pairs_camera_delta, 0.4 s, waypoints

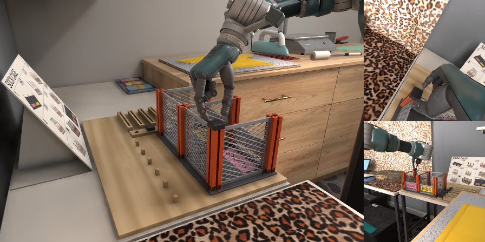R 68 -19 556, 9 97 23, -91 18 -38, 17, tips 16 25 124, 15 70 125, 6 45 63, -10 43 55, -22 42 51. Base. Camera 401, -1 -92 -39

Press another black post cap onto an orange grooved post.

position x=-40 y=-40 z=+70 rotation rx=-0.1 ry=+0.0 rz=-0.1 grip=+1 thumb thumb_x=-1 thumb_y=-2 thumb_z=+0 index index_x=+0 index_y=-1 index_z=+0 middle middle_x=+0 middle_y=-1 middle_z=+10 ring ring_x=+0 ring_y=-4 ring_z=+6 little little_x=+1 little_y=-3 little_z=+6 | base forward=+1 left=+0 turn_left=+0.0
